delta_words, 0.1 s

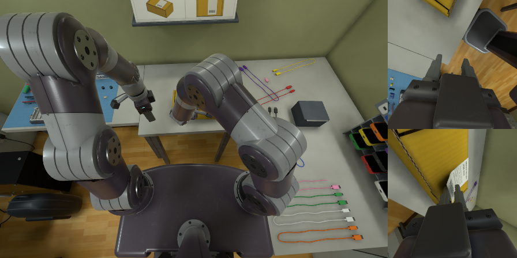R 13 638 460, 26 67 69, 0 -72 70, 14. L -186 591 375, 9 100 0, 33 -3 -94, 50. Base. Head 0 63. Camera 1537, 0 89 45, 100 0 0

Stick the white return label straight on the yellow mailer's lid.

R up 1 near 4 tipaway 0 L right 0 E501499
